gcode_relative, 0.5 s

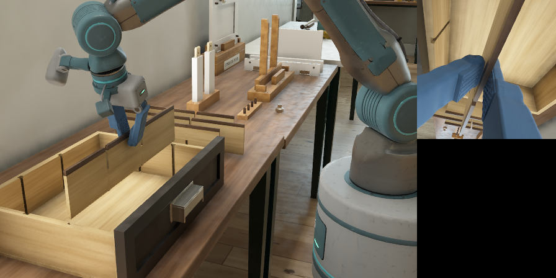R 572 150 977, -8 -33 -94, 97 -23 0, 5. Base. Camera 278 1040 1328, 14 -93 -35, -99 -15 0

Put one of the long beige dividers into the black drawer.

G91 G1 X-0.1 Y-0.2 Z-44.6 A0.0 B0.0 C0.0 S0.0
